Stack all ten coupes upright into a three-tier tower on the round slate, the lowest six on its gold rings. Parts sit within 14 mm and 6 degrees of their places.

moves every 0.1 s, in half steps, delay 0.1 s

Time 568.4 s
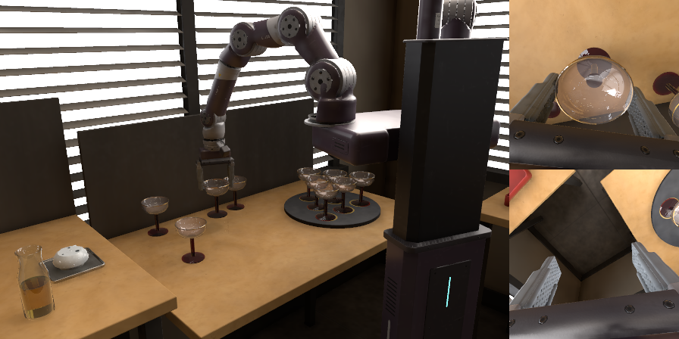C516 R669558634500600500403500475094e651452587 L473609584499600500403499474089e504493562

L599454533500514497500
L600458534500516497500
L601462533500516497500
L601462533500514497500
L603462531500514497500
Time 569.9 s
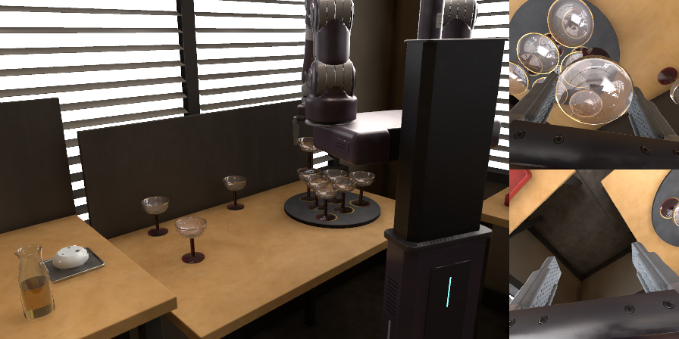C516 R670558634500600500403500475094e651452587 L554585613499600500401499515089e554472570

L607502536500516497500
L604506536501516499500
L603506534501514499500
L586506528503512497500
L561504519501508496500
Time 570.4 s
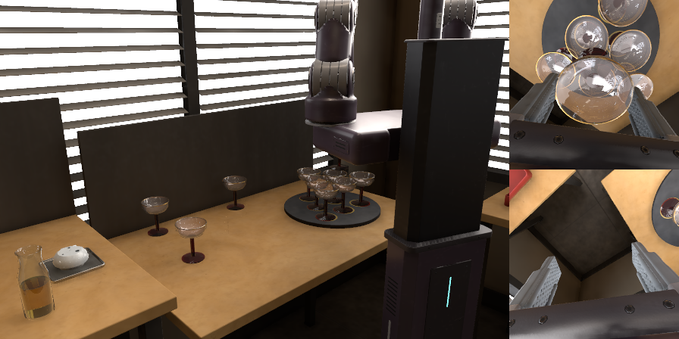C516 R670558634500600500403500475094e651452587 L581586622499600500404499528089e568478576

L531500509500504497500
hold
hold
hold
hold
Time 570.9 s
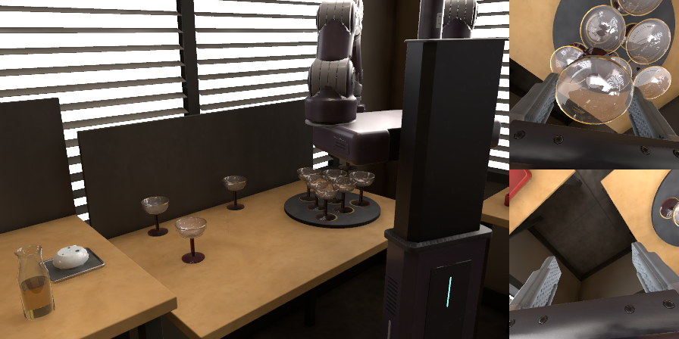C516 R669558634500600500403500475094e651452587 L585587624500600500405500530089e570479577

hold
hold
L497498497
hold
hold
hold
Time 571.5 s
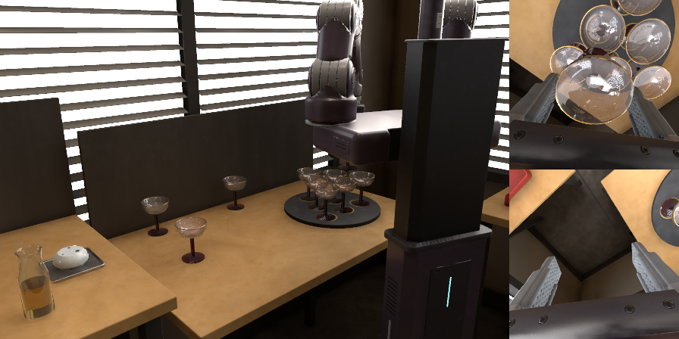C516 R670558634500600500403500475094e651452587 L585587624500600500405500530089e570479577

L497520494
L497540491
L497538494
L499524496500500500510
L499510496
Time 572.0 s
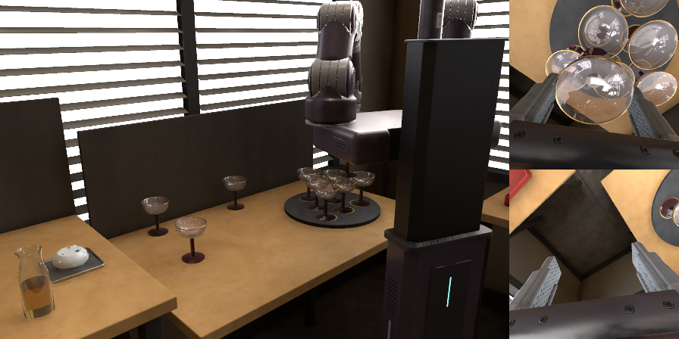C516 R670558634500600500403500475094e651452587 L584594623500600499405500530090e570484580

hold
hold
hold
hold
L499470499
L496442499
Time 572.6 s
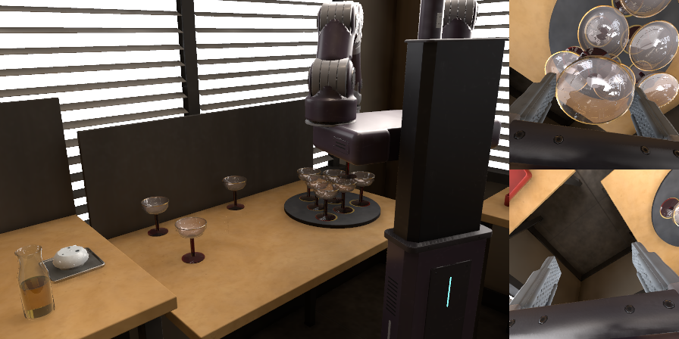C516 R670558634500600500403500475094e651452587 L584593623500600500405500530094e570483579

L489438497503498500500
L473450498503492500500
L438470499503482500500
Re500498500 L405490503504472499500e449490488
L391510503504468499500
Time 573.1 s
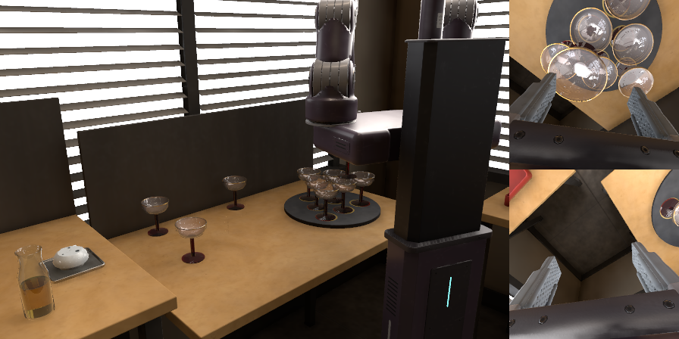C516 R670558634500600500403500475094e651452587 L572582623500600503402500518094e562475574

L388520503506468500500
L390526501506468500500
L390530501506468503500
L391530503506468503500
L388530503507466502500
